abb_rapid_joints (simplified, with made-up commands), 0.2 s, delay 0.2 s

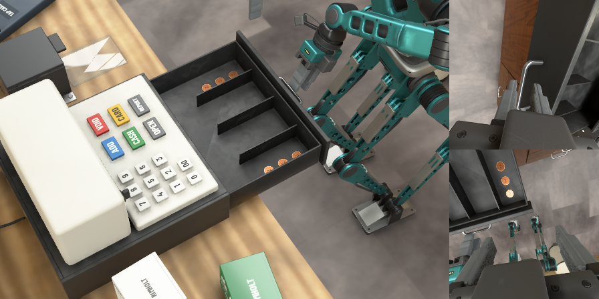R joints 131 9 -114 61 -48 98 -135, 498 -61 222, 0 0 -100, 0 -100 0, 94. L joints 135 31 -124 124 -92 64 5, 433 118 67, 47 4 -88, 88 9 47, 24. Torso joints 121. Camera 1090 1063 1511, -24 -49 -84, -90 43 0
T_ROB_R: MoveAbsJ [131.0,9.4,-114.2,60.7,-47.6,97.5,-134.6], v10, fine, tool0;
T_ROB_R: g_MoveTo 94.0;
T_ROB_L: MoveAbsJ [134.6,30.6,-124.2,124.3,-92.2,63.6,5.0], v10, fine, tool0;
T_ROB_L: g_MoveTo 23.8;
Set_torso [121.1];

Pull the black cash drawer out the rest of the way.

T_ROB_R: MoveAbsJ [131.0,9.4,-114.2,60.8,-47.6,97.5,-134.6], v10, fine, tool0;
T_ROB_L: MoveAbsJ [144.3,39.2,-120.3,122.8,-79.9,71.3,-8.7], v300, fine, tool0;
T_ROB_L: g_MoveTo 63.7;
